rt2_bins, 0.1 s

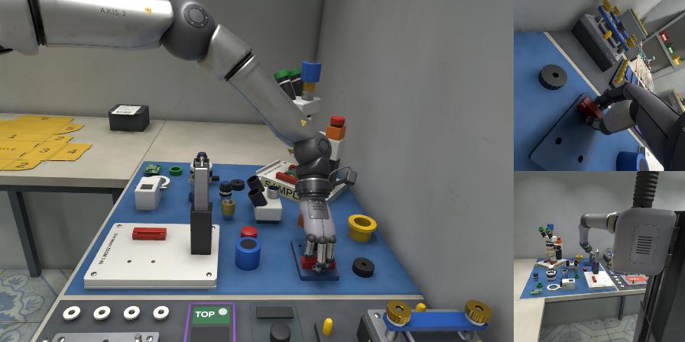R 234 -621 23, 0 0 -100, -95 -31 0, 14, tips 12 26 104, 20 53 105, 5 53 105, -8 34 51. Base. Camera -267 -604 413, 89 19 -42, 24 -97 7

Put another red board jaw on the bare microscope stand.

0 128 128 134 128 128 128 254 128 128 128 128 128 128 128 128 128 128 129 126 128 128 128
